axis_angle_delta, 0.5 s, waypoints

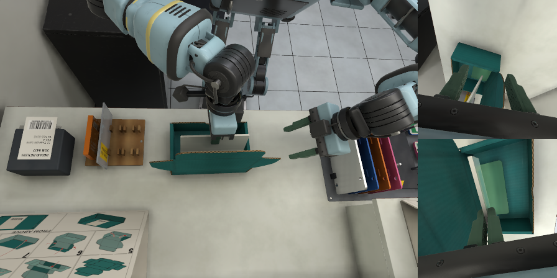R 610 -125 153, 25 2 -97, -95 -16 -25, 4. L 595 71 146, 7 -50 -86, 98 20 -4, 60. Base. Camera 815 -179 724, -33 7 -94, -9 99 10

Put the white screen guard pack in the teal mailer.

right position: 0.6 0.1 -5.1; rotation: 0.20 -0.98 0.04 13.6; gripper: 0.4
left position: 0.0 0.0 0.0
base: 0.0 0.0 0.0
